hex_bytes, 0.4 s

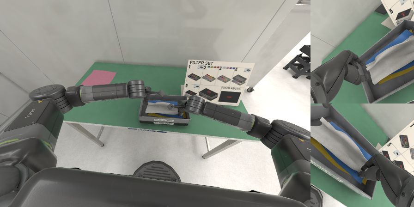R 155 565 357, 1 100 -8, -2 8 100, 0, tips 15 42 126, 16 56 127, 6 45 63, -10 43 56, -22 42 51. L -46 498 409, 0 100 0, -15 0 -99, 17, tips 15 -24 124, 15 -70 125, 6 -43 74, -10 -40 66, -21 -39 60. Base. Head 6 52. Camera 633, 0 79 61, 100 0 0

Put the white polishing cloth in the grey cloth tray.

7FC82370B7E57FF802FF6800800800800800800800800800800800800800800800800800800800800800D17800800800800800800800800800800800800800800800800800800800800
